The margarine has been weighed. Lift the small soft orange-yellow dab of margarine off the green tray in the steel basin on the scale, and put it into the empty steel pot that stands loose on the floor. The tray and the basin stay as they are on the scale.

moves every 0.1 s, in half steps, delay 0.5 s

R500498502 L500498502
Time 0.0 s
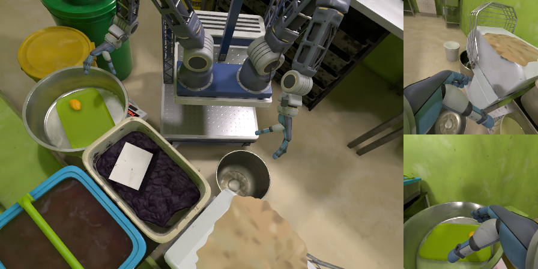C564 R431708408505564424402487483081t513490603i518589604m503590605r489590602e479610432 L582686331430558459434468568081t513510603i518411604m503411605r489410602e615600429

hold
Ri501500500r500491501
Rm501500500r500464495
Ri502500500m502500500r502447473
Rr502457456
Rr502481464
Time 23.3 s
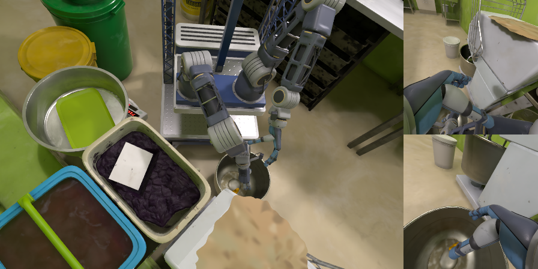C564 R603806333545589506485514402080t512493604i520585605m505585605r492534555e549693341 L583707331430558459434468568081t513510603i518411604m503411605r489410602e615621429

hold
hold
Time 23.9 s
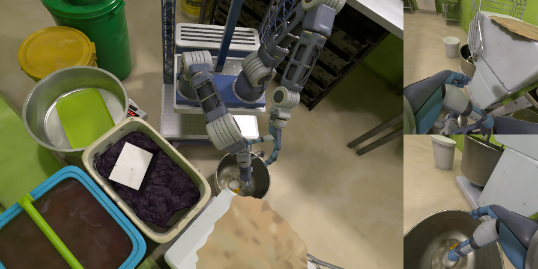C564 R603802334546588507485516402081t512492604i520587605m505587605r492534555e547687341 L582707331430558459434468568081t513510603i518411604m503411605r489410602e615621429

hold
hold
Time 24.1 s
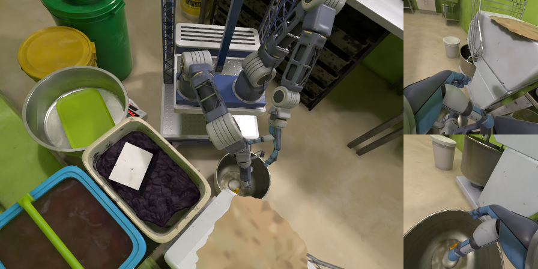C564 R603802334546588507485516402081t512492604i520587605m505587605r492534555e547687341 L582707331430558459434468568081t513510603i518411604m503411605r489410602e615621429

hold
hold
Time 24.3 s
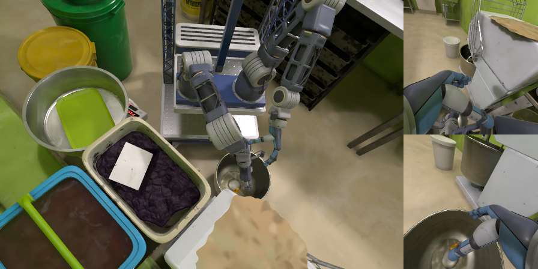C564 R603802334546588507485516402081t512492604i520587605m505587605r492534555e547687341 L582707331430558459434468568081t513510603i518411604m503411605r489410602e615621429

done
